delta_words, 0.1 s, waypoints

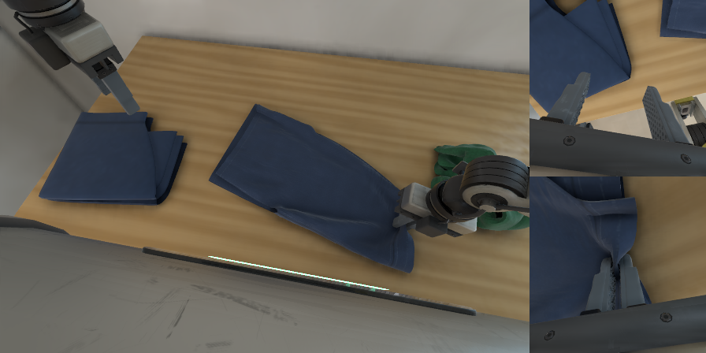R 301 484 140, -4 100 2, 90 5 -43, 8. L -239 261 287, 0 100 0, 77 0 -64, 60. Base. Head 10 62. Camera 503, 0 88 47, 100 0 0

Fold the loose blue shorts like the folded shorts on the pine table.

R left 1 up 14 tipaway 0 close 2 L right 1 away 1 tipaway 0 B501500500 E500500
